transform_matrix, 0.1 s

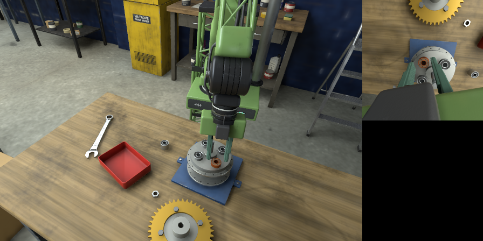R 664 88 122, 20 3 -98, 13 -99 0, 38. Camera 1101 100 617, -74 -20 -64, -28 96 1
matrix: 0.971 0.134 0.200 0.664 0.131 -0.991 0.026 0.088 0.202 0.001 -0.979 0.122; gripper: 0.038

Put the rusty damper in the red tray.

matrix: 0.971 0.134 0.200 0.663 0.131 -0.991 0.027 0.088 0.202 0.000 -0.979 0.106
